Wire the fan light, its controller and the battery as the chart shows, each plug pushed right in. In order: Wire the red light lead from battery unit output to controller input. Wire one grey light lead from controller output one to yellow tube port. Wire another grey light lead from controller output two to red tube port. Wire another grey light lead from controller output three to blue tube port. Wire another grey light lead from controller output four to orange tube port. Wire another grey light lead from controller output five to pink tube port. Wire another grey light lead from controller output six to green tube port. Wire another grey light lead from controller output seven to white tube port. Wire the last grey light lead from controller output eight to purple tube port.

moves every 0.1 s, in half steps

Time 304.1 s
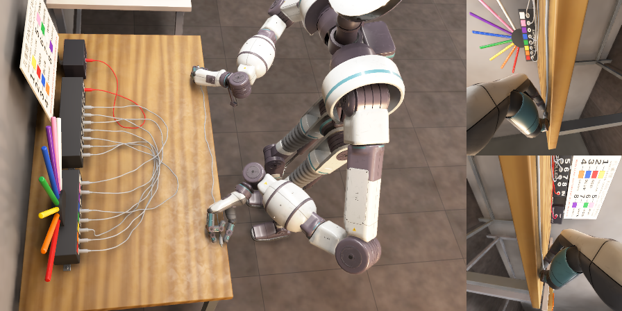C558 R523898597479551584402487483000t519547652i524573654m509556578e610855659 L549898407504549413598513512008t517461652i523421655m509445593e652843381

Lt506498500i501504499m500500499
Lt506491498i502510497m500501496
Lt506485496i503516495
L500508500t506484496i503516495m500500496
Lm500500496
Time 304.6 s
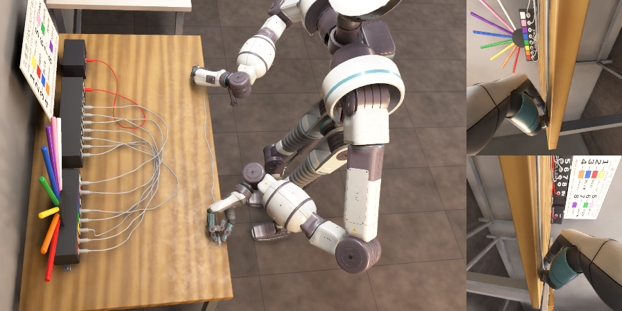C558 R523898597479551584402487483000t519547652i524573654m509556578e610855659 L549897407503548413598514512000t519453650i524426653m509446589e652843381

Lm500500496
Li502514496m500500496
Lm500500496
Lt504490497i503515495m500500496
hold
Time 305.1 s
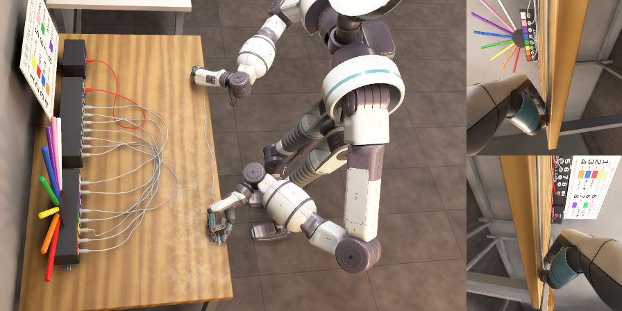C558 R523898597479551584402487483000t519547652i524573654m509556578e610855659 L549897407503548413598514511000t519453651i524426654m509446582e652843381

Lm500500497
R502506502 L500508500
R500500502 L500500500m500499498
R500488502500498498500 L500486502503502496500
R496468499500494500500 L493464505502506498500
R489446494498490500500t503510497i502486495 L480442512502510500500t502491498i501511497m500499499
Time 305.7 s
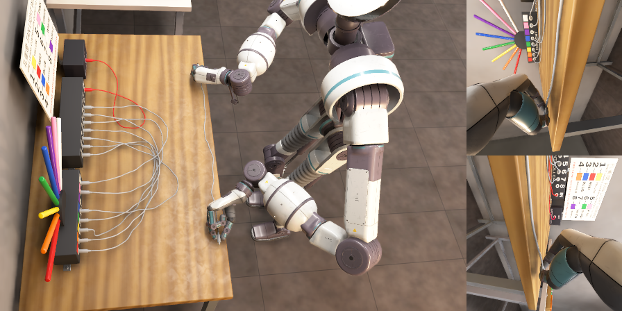C558 R522893597476551583403488480000t519546652i524572654m509556578e610854660 L547892408501549413599513509000t520454651i525427653m509445579e652842380

R473436488498482500500t502505499i501491498e474466527 L463434521502518500500t501497500i500506499
R456434484498474502500t502503499i501493498e465456534 L445434533502526502500t501498499i500504499
R442442478498470502500t502505499e466456532 L430444541502530502500t501496499
R433452475496468501500t502508498i501491497e464458528 L421454546502532502500t502493498i501506498
R425460472496468501500t502511497i502490497e465460524 L415464549504534503500t502491497i501508497
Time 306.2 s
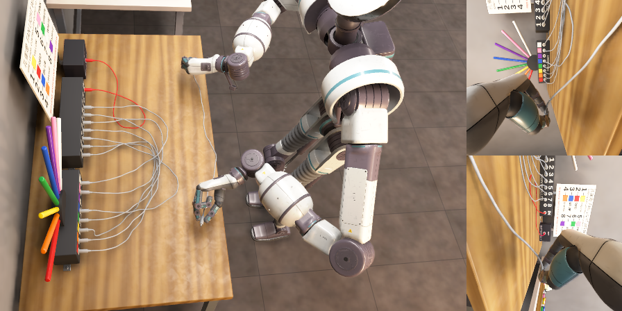C558 R507877591456552573411486457000t520544653i524571654m509556578e602844668 L529877419479550416598515484000t520455652i525428654m509444578e644838376

R421468471496466501500t502513496i502488496e467460522 L413472549504534503500t501489497i501510497
R417474469496466501500t502514495i502486495e465462520 L411478549504534503500t502488496i502511496
R415484469496466501500t503516494i503485494e465464518 L409486551504534503500t502486496i502513496
R413486470496466501500i503485494e468464514 L409486551504536503500i502513495
R415486471496466501500t503516495i503483494e468464512 L409486551503536504500t502486495i502514495
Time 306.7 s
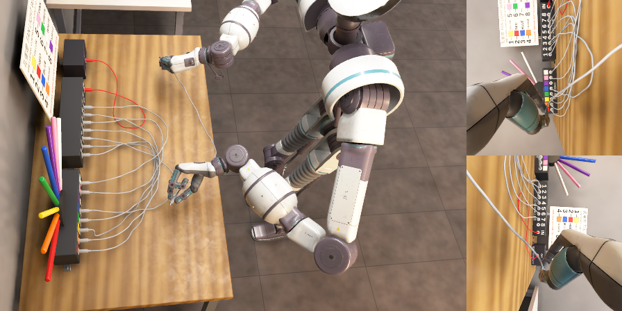C558 R484871582436552556428483433000t519546652i525571654m509556578e592835671 L504871433454551428588517456000t520454652i524428654m509444578e632839377

R415490471496466503500e468468510 L409490549505534505500t502486495i502515495
R413494470494466501500 L409494549506534503500
R411494472494464501500 L405492548504536503500
R411492472496464501500 L405494548504536503500e441488504
R413496472496466501500 L405498548504536503500e437486506
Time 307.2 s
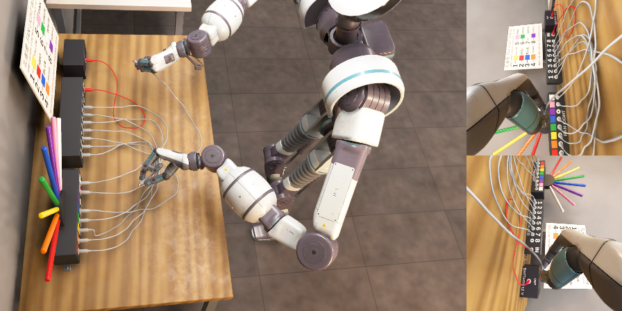C558 R460868573421552532452480415000t519545652i525571654m509556578e582829672 L478869447433551446570521432000t519454652i524428654m509444578e617838379

R411496472496466501500 L405496548504534503500e434486508
R409500472496466501500 L405498546506534503500
R409502474494464501500 L403500544506536503500
R409504474494464501500 L401502544504536503500
R406506476496466501500 L400504541504534501500
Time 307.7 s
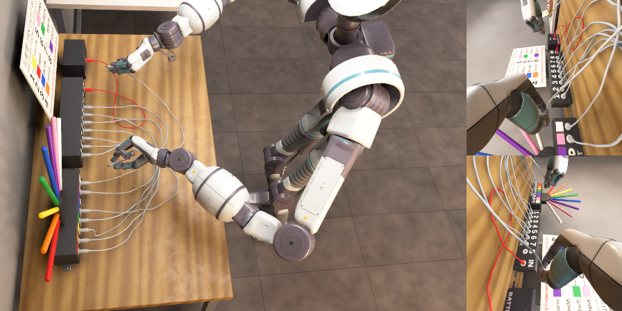C558 R436868564414551505480476405000t519545652i525571654m509556578e568823667 L451868460419550470546524414000t519454652i524428654m509444578e598834383

R406508476496466501500 L398508537504534501500
R406512480496466501500t505517494i502484494 L397512531504536503500
R411516484496468499500 L400516521504534503500
R419518487496470499500 L408518512504530501500
R437518492498476500500e439480446 L427520504502526500500
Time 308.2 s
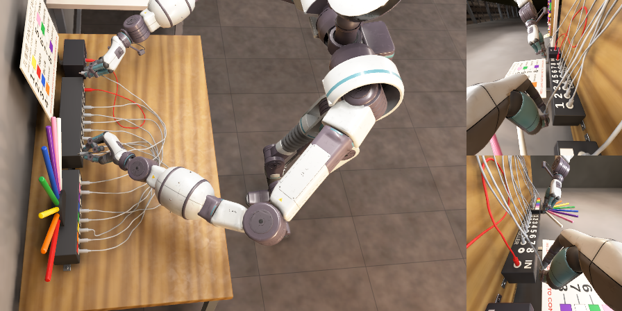C558 R413871558416549478509473404000t519546652i525571654m509556578e545810655 L425871468413549496519527406000t519454652i524428654m509444578e573820389

R456518496500482500500t504514496i502487496e458496454 L448520499502520500500
R478514499500490500500t504512496i502489496e476502471 L474514497
R492506499500496500500t503506498i501494498e490502487 L492506497500504500500t501491497i501509497
Re497502496 L500504500t501496499i501505499
L500504500500502498500
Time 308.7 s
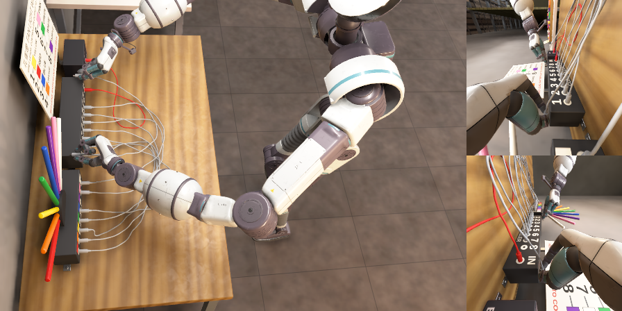C558 R409874557417549473515473405000t520545652i525572654m509556578e539810649 L420874467413549503512528405000t519455652i524428654m509444578e564814393

hold
Lt501494499i501506498
hold
hold
hold
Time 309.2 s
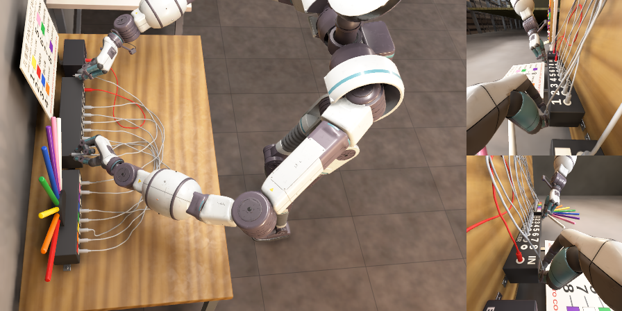C558 R408874557417549473515473405000t520545652i525572654m509556578e539810649 L420874467413549504512528405000t519455652i525428654m509444578e564813394

R500504498504500501500t501504499i500496499 L500504502t501496499i501504499
R499508496508500501500t501503500i500497499m500499502 L499508504t500497499i500502499m500500502
R499508496508500501500t501502500i500498500m500499503 L499510504502500500500t501498500i500501500m500501503
R500508498m500499504 L500510500m500501504
R500510500m500499504 L500512500m500501504
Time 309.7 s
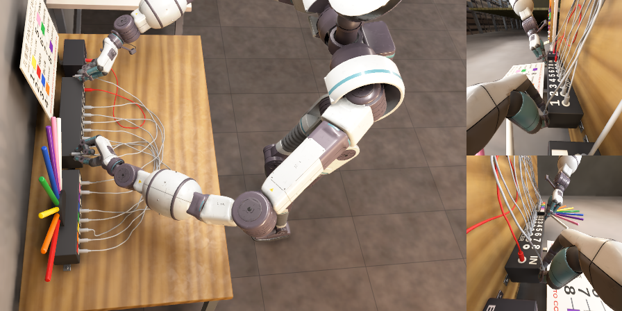C558 R409875557417549475515477404000t520544653i524573655m509555582e538808648 L420876468413549504512529405000t519455653i524426655m509445582e564815394

R500512500 L500510500
hold
Rt502502500m500500502 Lt502499499m500500502
Rt502501500i501497499m500500502 Lm500500502
Rm500500502 Lt502499500m500500502
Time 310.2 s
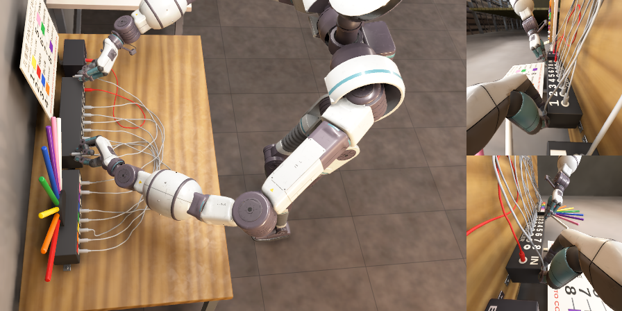C558 R409876557417549475515477404000t520544653i524574655m509554585e538809648 L420876468413549504512529405000t519456652i524426655m509445585e564816395

Rm500500502 Li500502499m500500502
Rt501501500m500500502 Lt501499500m500500502
Rt501503499i501496499m500500502 Lt501497499i501504499m500500502
Rt501509497i501490497 Lt501492497i501510497m500500501
R498504500t502516495i503483494m500500498 L498502500498500500500t502485495i503517495m500500497
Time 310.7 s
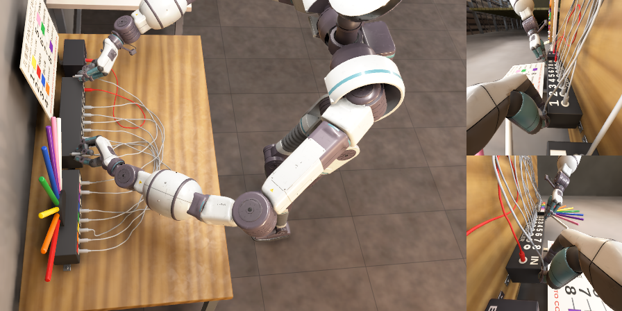C558 R409876557417549475515477404000t520545652i524574655m509554588e538809648 L420876468413549504512529405000t520455652i524426655m509446588e564816395

R500500500t502518494i503480493m500500496 L500496500t502482494i503520493m500500496
R502494502 L506490499496500499500m500500496
R512484502504500501500t502517494i503479492m500500496 L523480495494500499500m500500496
R524474499506500501500t502515495i503483494m500500496 L540472489492500499500t503489497i502513496m500500496
R543476496506500501500t502509497i502489496 L556480471492500499500t503494499i501508498m500500496
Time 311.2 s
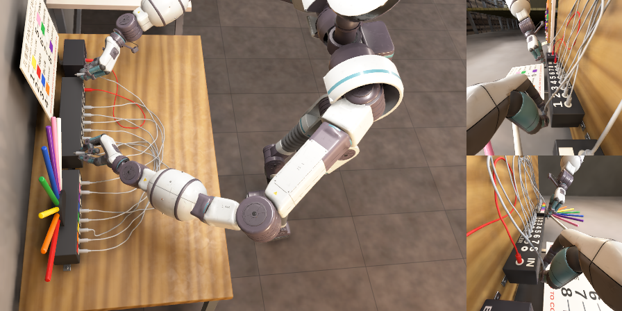C558 R411873557417550476515479403000t520546652i524572655m509554582e539806651 L424872467413549502512525404000t518454652i524428655m509445582e567812390

R556488489504498501500t502507498i502491497m500501497 L561494450494500499500m500499497
R556502475504498501500 L554504430494502499500t503492498
R545506462506500501500t501508498m500501498 L539508418492502499500
R535514452506500501500 L528512411492500497500t502489497i502510496
R527522449504498501500 L522518410492500497500t502491497i501509497
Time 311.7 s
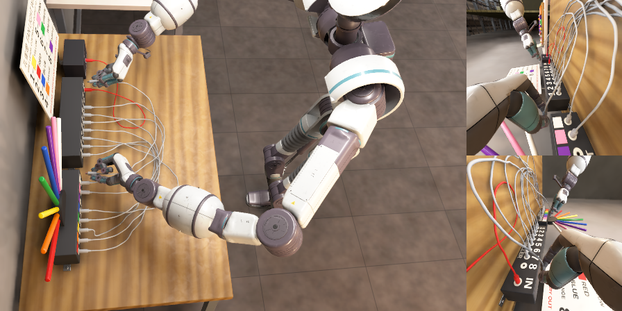C558 R425873548416550478516485402000t520544653i525572655m509556578e543805656 L438873446413550498512517402000t519455653i524428655m509444579e580805377

R518530452504498501500 L517522417492500499500
R511534461504500501500 L513528429494500499500t502493498i501507498
R503534474504500501500 L507532448494500499500
R499530490 L502534468
R499520496502500500500 L500524488t502492498i501509497
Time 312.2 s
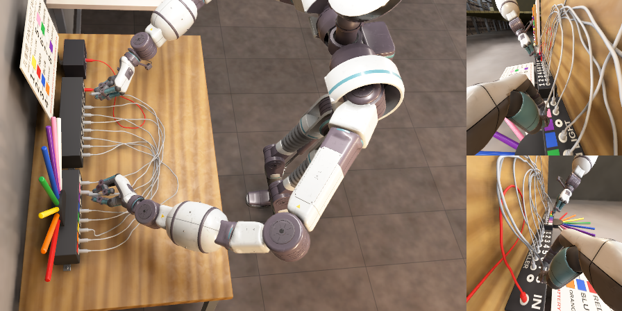C558 R426881541416550480516488402000t520544653i525572655m509556578e541810651 L441880431414550496512513401000t519455652i524427655m509444579e584804374

R500512498 L500514498498500498500t502493498i501508497
L498502500
R502502502 L500502500i501507498
hold
hold
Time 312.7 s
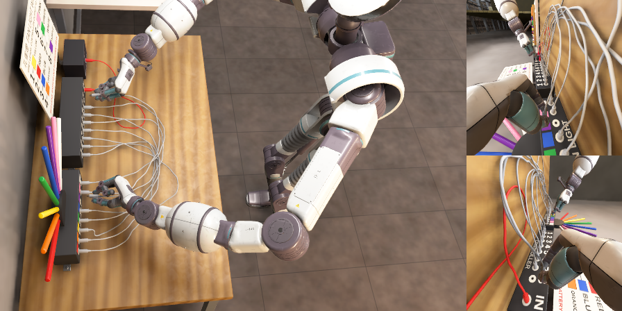C558 R426882541416550480516488402000t520544653i525572655m509556578e541811651 L441881431414551496512512401000t519455652i524427655m509444579e584804374

hold
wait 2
R498510500500502500500 L498510500500498500500
R494520499 L496522499
R492528497500502500500 L492532499500498500500
R488528498500502500500 L488530498500496502500
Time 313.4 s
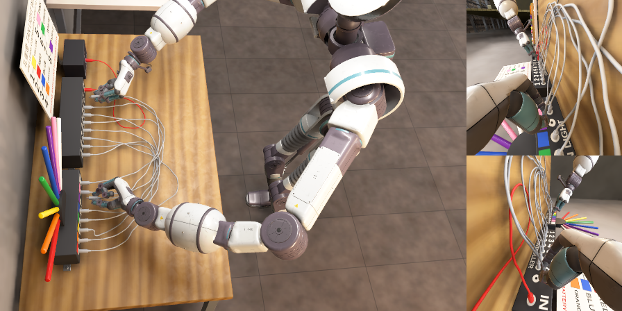C558 R425885540416550481515488402000t520544653i525572655m509556578e542814649 L440885431414551495513512402000t519455652i524427655m509444579e583807376

R488524496500504500500 L488528500
R488520498 L488522498500498500500
R488510498t502509498i501492498 L488510498500498500500
R486504498 L488504500
R486502496 L488502500
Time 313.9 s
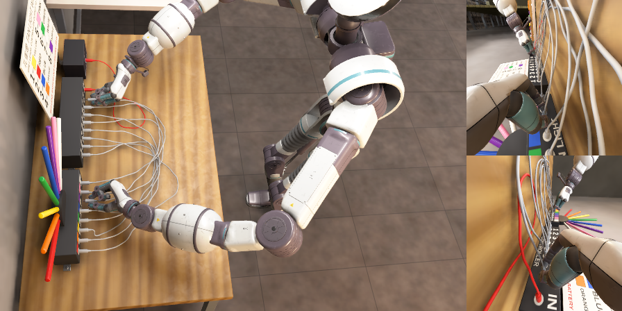C558 R422889540415550482513488402000t520545653i525573655m509556578e541818645 L436890431414550493515512402000t519455652i524427655m509444579e581812379

R488502498 L488500498
R490502501 L490502497
R492500501t502510497i501490497 L494500499
Rt501512496i501489496 L496500499
Rt501514495i501487495
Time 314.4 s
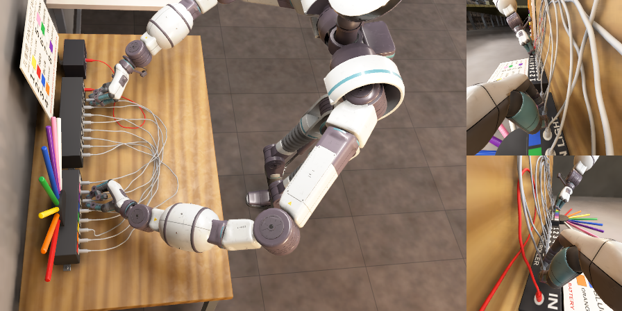C558 R420889540415550482513488402000t521545653i525572655m509556578e539818644 L434889431414550493515512402000t519455652i524427655m509444579e579811380

Rt502516495i502485495
Rt502517494i503483494 Lt502491498i502510497
Rt502519493i503481493 Lt502489497i502512496
Lt502486496i502515495
R494500499 L494502497t503484494i503516494
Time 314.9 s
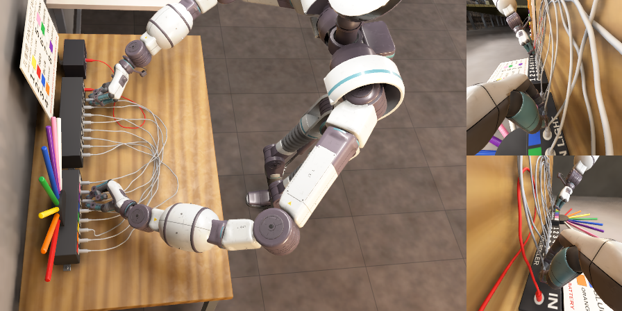C558 R420889540415550482513488402000t520546652i524572655m509556578e539818644 L434890430414550493515512402000t519455652i524428655m509444579e579811380

R492500501 L492502497t503482494i503518494
R490502499 L492502499i503518493
L492504501
R492502497 L494504503
R493500495 L494500503
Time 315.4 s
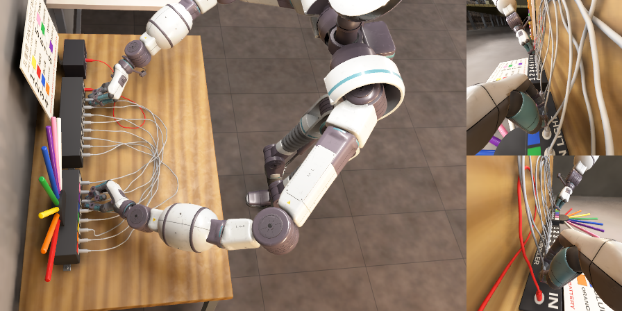C558 R419889540415550483513488402000t520546652i524572655m509556578e539818643 L433890430414550493515512402000t519455652i525428654m509444579e578812381

R494498497 L494498501
R494496499 L496498499
R494500499
R494502499 L496504499
hold
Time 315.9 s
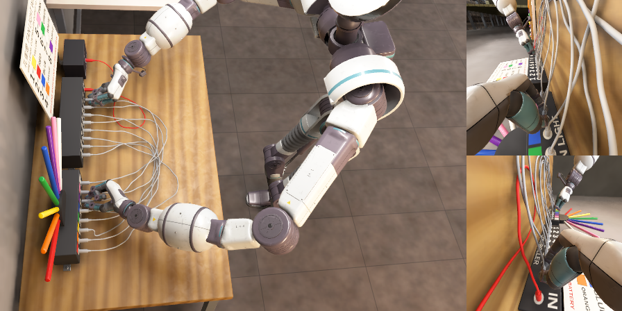C558 R419889539415550483513488402000t520546652i524572655m509556578e539817643 L433890430414550493515512402000t519455652i525428654m509444579e578811381

L496502501
hold
hold
R490500499t502521493i504479492 L492502501t504480493i503519493
R488500498t502522492i504477491 L488502500t504478492i503521492
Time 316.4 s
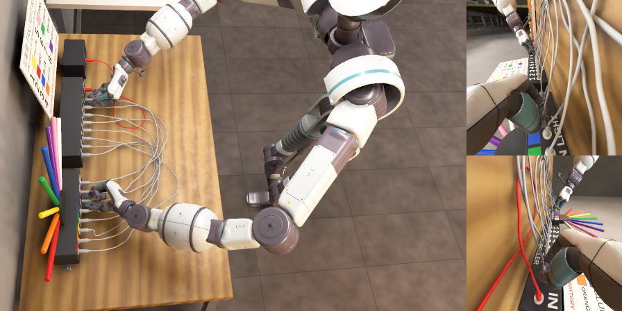C558 R419889539415550482513488402000t520546652i524572655m509556578e539817643 L433890430414550493515512402000t519455652i525428654m509444579e578811381

R484500498 L486500498
R482502498t502523491 L484500498
R480502497 L484502498t504478492
R480502497 L484502498
Rt503522492i504476490
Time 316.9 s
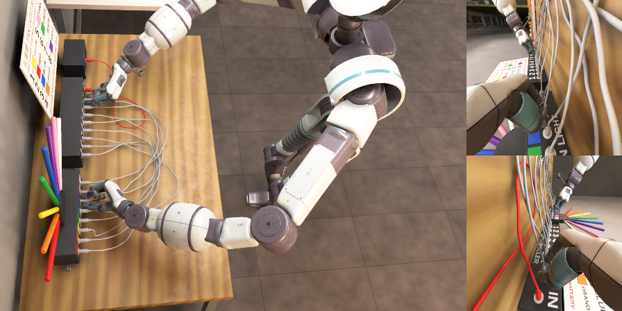C558 R418889539415550483513488402000t520546652i524572655m509556578e538817642 L432890430414551493515512402000t519454652i524428654m509444579e577811382

hold
hold
R494500499 L494502499
R500500500 L498502500
R502500500 L502500500
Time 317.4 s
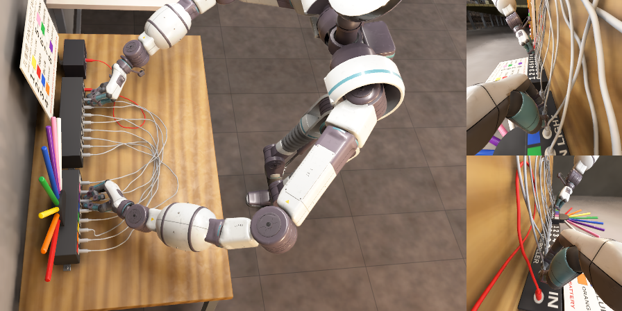C558 R418889539415550483513488402000t521546652i524572655m509556578e538817642 L432890430414550493515512402000t519454652i524428654m509444579e577811382

R504500499 L504500501
R504500499 L504500501
R504500501t503517495i503483494 Lt504484495i503516494
Rt503518494i503481493 Lt503488496i502513496
Rt504521493i504479492 Lt504485495i503515494
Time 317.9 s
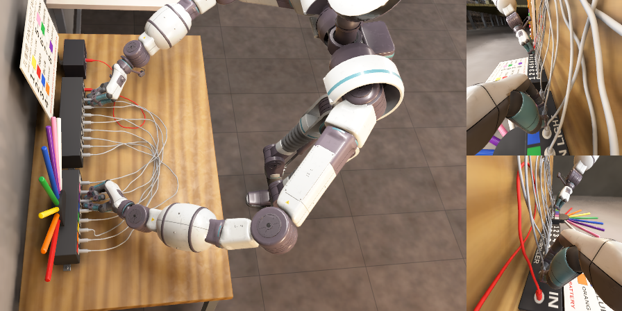C558 R418889540415550483513488402000t520545653i524572655m509556578e539818643 L432890430414550493515512402000t518454652i524428655m509444579e578812381

Rt504523491i504476490 Lt504481494i503519493
R498498498 L498498500t505479492i504521491
R494498499 L494498499t505478492i504522491
R492496499t504520493i504479492 L492496499t505481493i503519492
R490498499t504521492i504478491 L490498499t503484494i501516494
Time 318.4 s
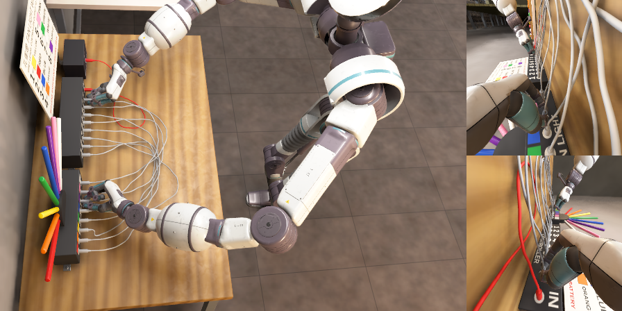C558 R418889539415550483513488402000t520546652i524572655m509556578e538818642 L432890430414550493515512402000t519454652i526428654m509444579e577811382

R488498498t504522492i504477491 L488500498t503482493i501518493
R486498498 L488498498t504479492i503520492
L486498498t504478492i503521491
R486500498 Lt504478492
hold
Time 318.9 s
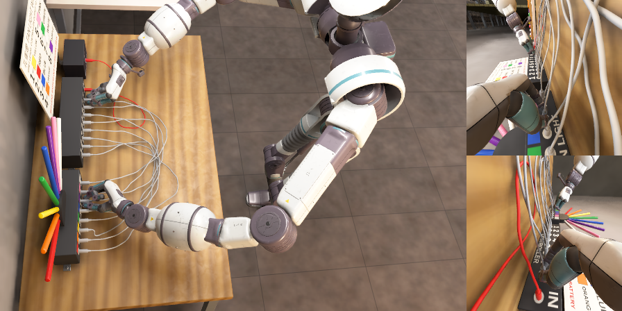C558 R418889539415550482513488402000t521546653i524572655m509556578e538817642 L432890430414551493515512402000t519454652i525428654m509444579e576811382

Li504521492
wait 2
R490500499t501512496i502488496 L492502499t501489496i500511496
R494500499t499500500i500499500 L496502499t499500500i499500500
R498502500t500499500i500501500 L498502500t500501500i499500500
R498500500 L498500500i500499500
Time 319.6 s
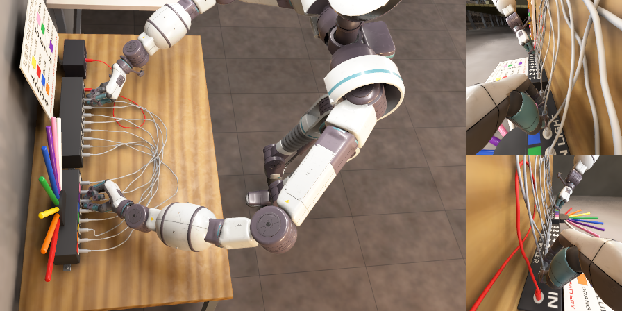C558 R418889539415550483513488402000t521544653i524573655m509556578e538817642 L432890430414551493515512402000t519456652i525427654m509444579e577811382

R496494499t500500499i500501500 L494492497t500501500
R494482499t501499500 L494482497i500499500
R506466503t500498500i499503500 L506466497
R527454508t500497500m500500502 L529456498t500501500m500500501
R552448517t500497500i500502500m500499506 L553448497t501503501i500499500m500500502
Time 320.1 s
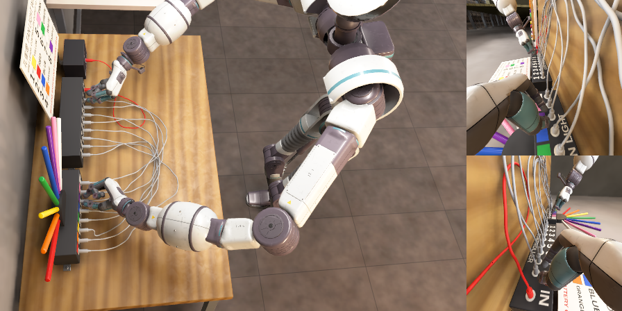C558 R419883540415550483513488402004t521542653i524576655m509556579e538813646 L434884430414551493515512402001t520457652i525426655m509444579e579807378

R568444523m500497507 L571444495t501503501i499498500m500501509
R577450530m500499508 L582448491t501503501i499498500m500501506
R582458535 L586456487m500501509
R582464537m500501505 L591464484m500500507
R584468539 L591468484t501501500i500499500
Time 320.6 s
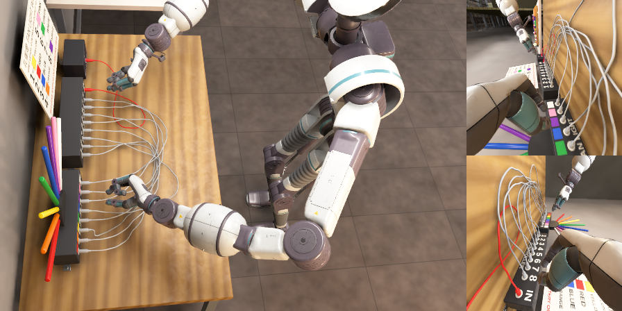C558 R440871548415550483513488402005t521540653i524577655m509554589e551803664 L456871427414550492515512402005t521460653i524424655m509446590e599798365

R585472541m500500503 L593474482
R585474543t500499501m500500503 L593474482
R585476543 L593478480
R583480543 L592482478
R579484541 L587484479
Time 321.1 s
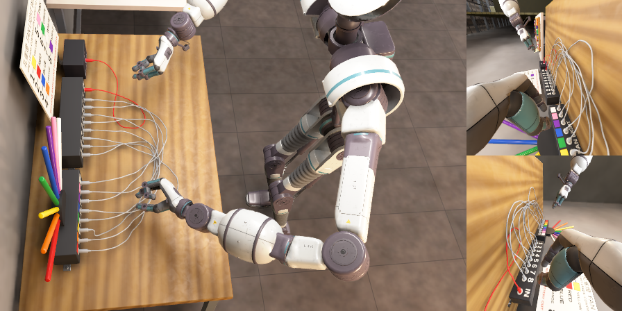C558 R463864560415550483513488402006t521539654i524577655m509554593e570798680 L481865422414551493515512402006t521461653i524423655m509446592e623791357

R572486538 L581486480
R556490532 L565490484
R541494524 L546494488
R522498513 L525498493
R509500505 L510500497
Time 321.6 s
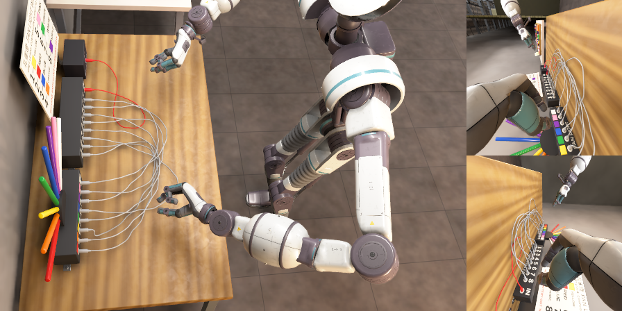C558 R478862567415550483513488402006t521539654i524577655m509554593e584795687 L497862419414550493515512402006t521461653i524423655m509446592e638786355

R502500502
hold
hold
hold
hold
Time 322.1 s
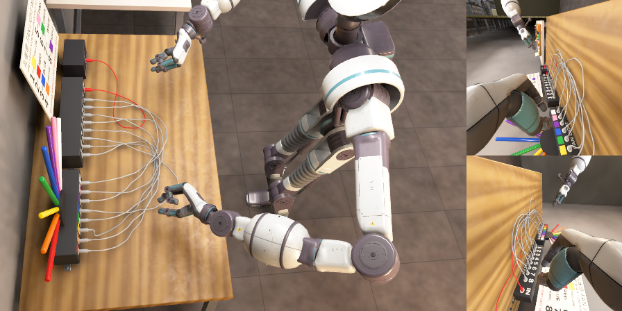C558 R478862568415550483513488402006t521539654i524577655m509554593e584795687 L497862419414550493515512402006t521461653i524423655m509446592e638786355

hold
hold
hold
hold
hold
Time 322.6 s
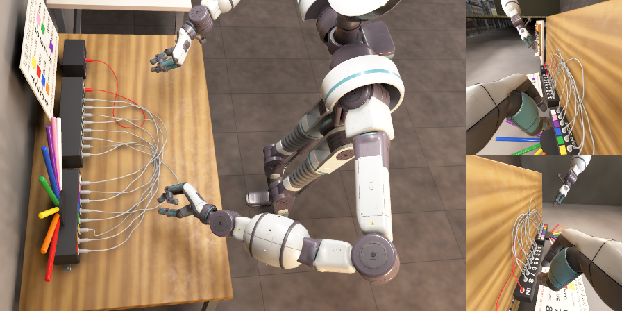C558 R478862568415550483513488402006t521539654i524577655m509554593e584795687 L497862419414550493515512402006t521461653i524423655m509446592e638786355

hold
